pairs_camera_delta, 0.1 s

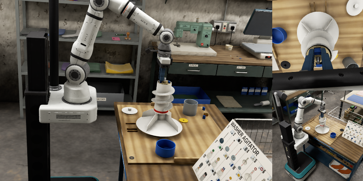R 133 -67 1795, -9 92 37, -13 -38 91, 15. Base. Camera 917, 9 -92 -37

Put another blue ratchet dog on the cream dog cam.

position x=+0 y=+6 z=+2 grip=-6 | base forward=+0 left=+0 turn_left=+0.0
